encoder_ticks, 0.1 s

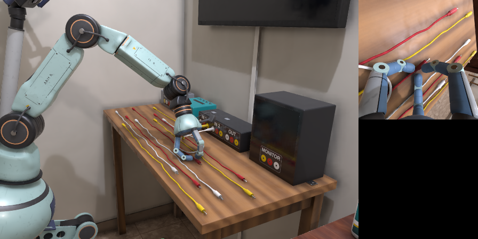R joints 18 17 98 -39 47 157, 488 -283 9, 2 -55 -84, -85 -45 28, 16, tips 0 -16 133, 13 8 133, -14 8 133. Torso joints 24. Base. Camera 45 -1046 436, 42 85 -31, 90 -44 1
2250,2247,3161,1608,2580,3829,16,0,-16,133,13,8,133,-14,8,133,24,0,0,2048

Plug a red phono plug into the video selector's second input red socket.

2249,2251,3161,1605,2578,3834,7,0,-11,132,8,5,132,-9,5,132,24,0,0,2048
